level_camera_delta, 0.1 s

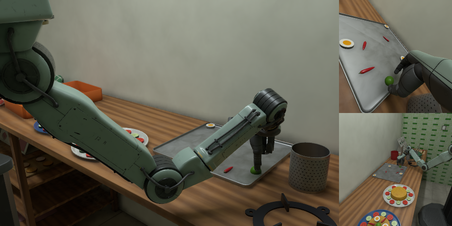R 264 504 960, -1 100 1, 25 0 97, 25, tips 19 25 148, 20 87 150, 8 53 89, -13 48 80. Base. Camera 547, -1 33 95, 100 4 0

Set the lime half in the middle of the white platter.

R499500501500500499499t500500500i500500500m500500500r500500500 B500500500
